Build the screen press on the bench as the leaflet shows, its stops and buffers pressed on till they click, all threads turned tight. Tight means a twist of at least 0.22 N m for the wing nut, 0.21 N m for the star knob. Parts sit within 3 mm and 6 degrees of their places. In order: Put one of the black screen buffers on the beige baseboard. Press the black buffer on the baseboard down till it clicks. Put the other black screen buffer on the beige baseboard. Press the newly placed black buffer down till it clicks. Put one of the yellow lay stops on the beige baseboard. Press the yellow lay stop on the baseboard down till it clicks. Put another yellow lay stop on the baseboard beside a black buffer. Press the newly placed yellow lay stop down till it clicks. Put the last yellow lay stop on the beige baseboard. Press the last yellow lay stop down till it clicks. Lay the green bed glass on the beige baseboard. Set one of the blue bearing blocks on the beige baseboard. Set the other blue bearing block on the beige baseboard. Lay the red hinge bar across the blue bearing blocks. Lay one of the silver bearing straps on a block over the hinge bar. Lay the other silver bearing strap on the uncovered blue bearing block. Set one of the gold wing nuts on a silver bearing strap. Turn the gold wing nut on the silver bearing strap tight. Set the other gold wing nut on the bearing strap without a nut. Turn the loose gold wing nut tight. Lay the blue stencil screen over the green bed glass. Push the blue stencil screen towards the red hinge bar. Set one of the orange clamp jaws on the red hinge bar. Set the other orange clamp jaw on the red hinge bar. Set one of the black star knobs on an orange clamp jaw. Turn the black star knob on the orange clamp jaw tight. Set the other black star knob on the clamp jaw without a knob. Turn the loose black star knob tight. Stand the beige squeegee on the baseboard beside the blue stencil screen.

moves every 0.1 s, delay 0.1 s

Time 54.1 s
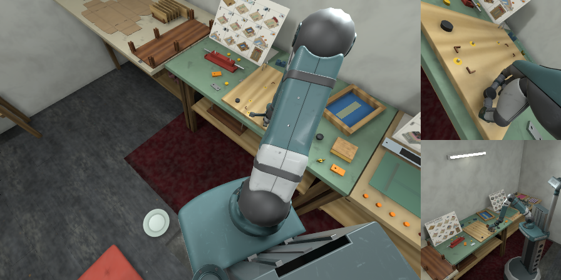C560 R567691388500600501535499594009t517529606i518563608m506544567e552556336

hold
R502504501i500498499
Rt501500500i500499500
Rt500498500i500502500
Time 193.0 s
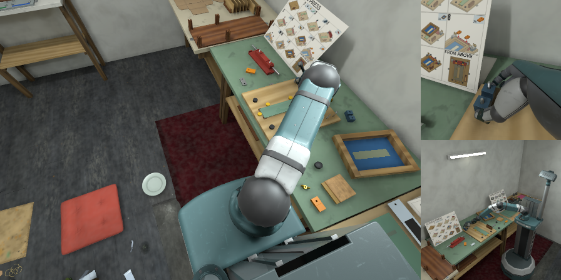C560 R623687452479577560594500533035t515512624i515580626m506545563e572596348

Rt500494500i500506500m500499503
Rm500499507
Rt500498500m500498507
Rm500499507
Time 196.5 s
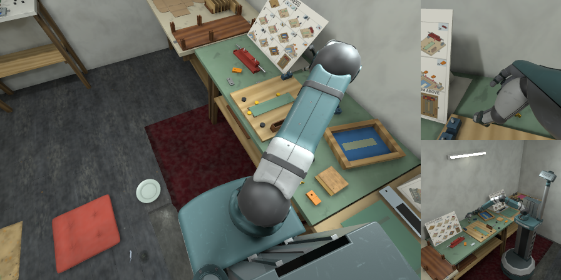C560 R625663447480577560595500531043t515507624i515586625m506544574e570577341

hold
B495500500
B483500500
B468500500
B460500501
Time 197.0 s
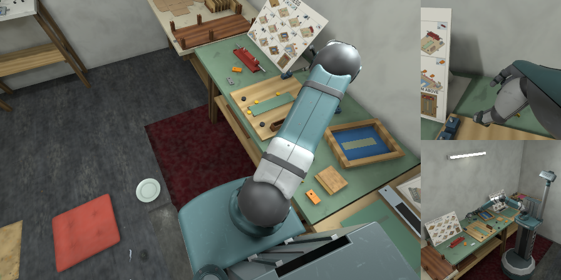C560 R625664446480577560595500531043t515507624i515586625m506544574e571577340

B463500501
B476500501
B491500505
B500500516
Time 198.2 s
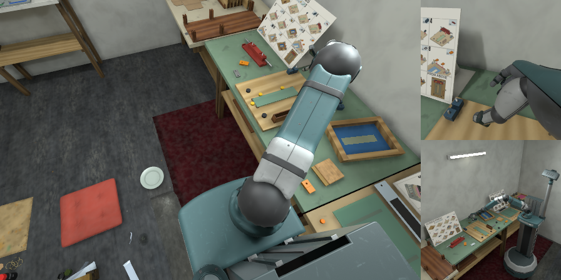C560 R625663447480577561595500531043t515507624i515586625m506544574e570577341

R505497496497496495500t500498500i500503500
R511494490493492490500
R516495485489488485500
R519501483487486482500
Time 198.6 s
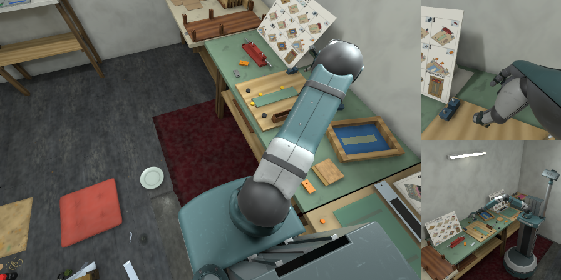C560 R627662445483581556593495536045t515506624i515588626m506544574e571575340

R521505482486485481500
R520507482485484481500
R520508482485484481500
R520510482485484482500
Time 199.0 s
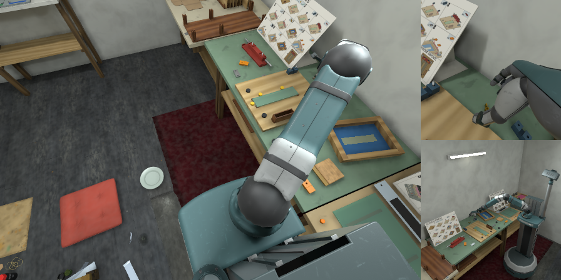C560 R635663437496593536580481558046t515505624i514589625m506544574e574575338

R519511481485484482500
R520512481485483482500
R519513481485483482500
R519514481484483483500
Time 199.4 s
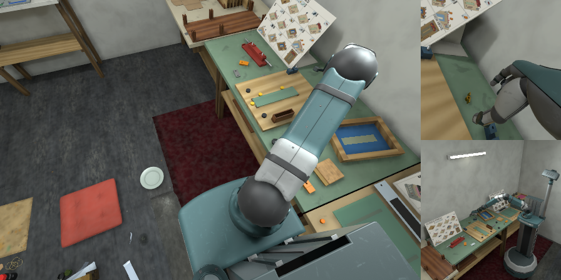C560 R644667429515597517558478579046t515505624i514589625m506544574e577576336

R520515481484483483500
R520516481484483483500
R519519480485483484500
R518520481485484485500
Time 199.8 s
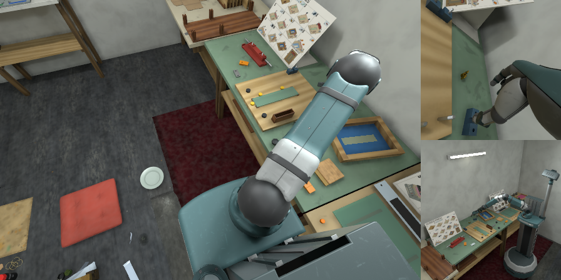C560 R653673420537593501531486594046t515505624i514589625m506544574e580579335

R514521485488487488500
R510518490492491492500
R505511494496496496500
hold
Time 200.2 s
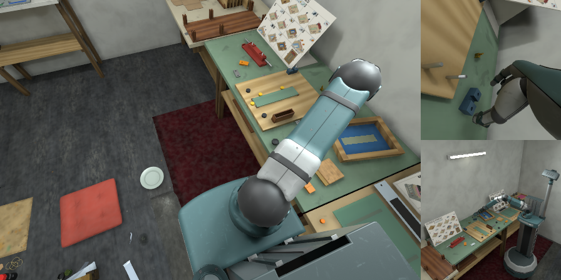C560 R659681414553584494512499599046t515505624i515589625m506544574e583584335

hold
hold
R502509502
R503517503
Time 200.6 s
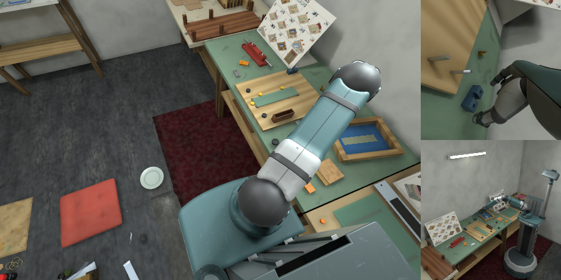C560 R660682413554584494511500599046t515505624i515589625m506544574e584584335

R504520502
R506517501
R506514499501501499500
R506512499
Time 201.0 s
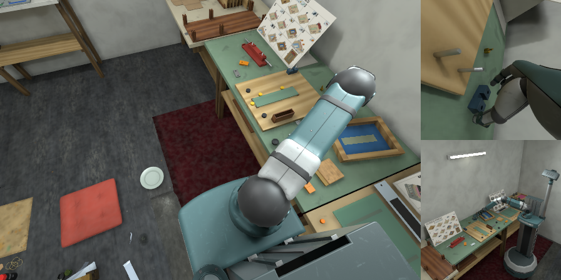C560 R662688414554584493511501599046t515505624i515589625m506544574e585590336

R504508500
hold
hold
hold
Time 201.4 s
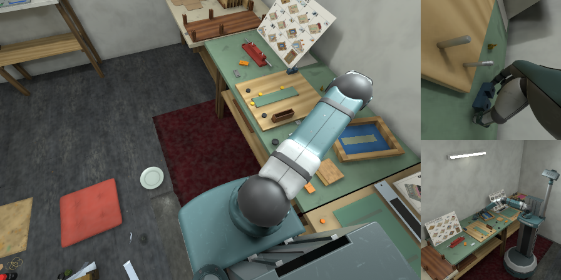C560 R664691414555583494512500599046t515505624i515589625m506544574e587593336

hold
Rt500504500i500496500
hold
Rt500504500i500496500
Rt500504500i500496500
Rt500504500i500495500
hold
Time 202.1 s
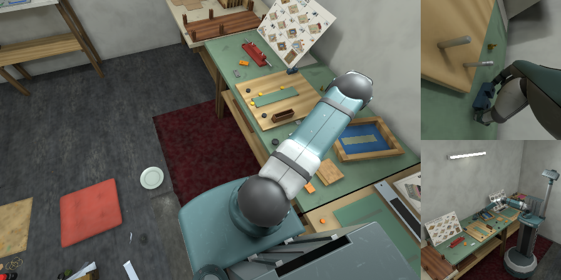C560 R664691414555583494512499599040t515509624i515584625m506544574e586593336

Rt500504500i500495500
Rt500499500i500499500
Rt501502500i501496500
Rt501504500i501495500m500500497
Rt500506500
Ri501495499m500500497
Rt500506499i500494499m500500497
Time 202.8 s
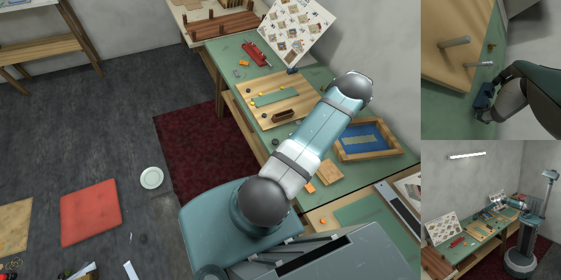C560 R664691414555583494512499599035t515512625i515580626m506544572e586593336

Rm500500497
Rm500500497
R500500500500501502500
R501500500501506508500
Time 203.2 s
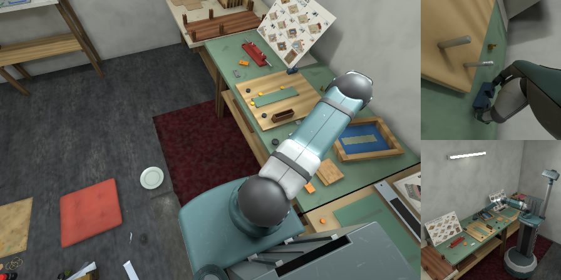C560 R664691414555583494512500599035t515512624i515579625m506544568e586593336

R503499501503513514500
R504499501505517517500
R504499500505519518500
R503500500506521518500
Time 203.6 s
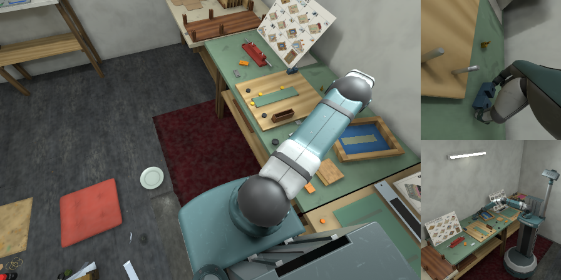C560 R664691414539592490527499596035t515512624i515579625m506544567e587596336

R503500500508522516500
R503501499509522514500
R503500499509522513500
R503500499510522513500
